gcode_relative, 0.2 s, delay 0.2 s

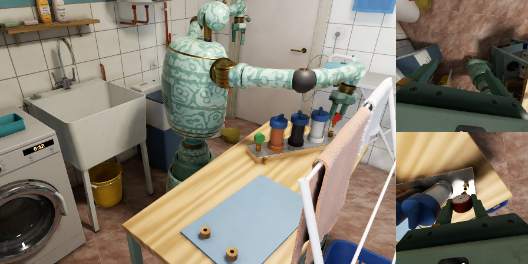R 526 -451 982, -18 1 -98, 98 -4 -18, 42. L 482 426 1168, 0 0 -100, 0 -100 0, 110. Base. Camera -469 -1319 1539, 31 82 -47, 93 -36 -1

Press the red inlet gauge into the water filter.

T1 G91 G1 X-0.4 Y-0.1 Z-0.7 A0.0 B0.0 C0.0 S34.0
